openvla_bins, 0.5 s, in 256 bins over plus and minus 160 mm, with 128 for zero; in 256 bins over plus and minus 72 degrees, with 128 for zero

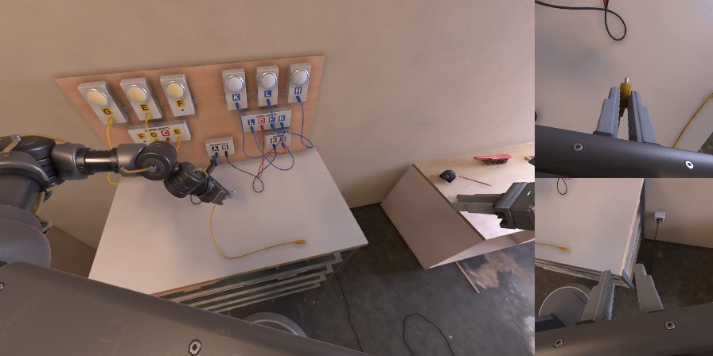R 473 60 488, -38 8 92, 81 -45 37, 25. L -138 55 712, 38 24 89, 71 54 -45, 12. Base. Head 12 50. Camera 746, 0 -64 -77

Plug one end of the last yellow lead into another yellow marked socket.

128 128 128 128 128 128 59 26 114 91 132 114 107 1 128 128 128 128 128
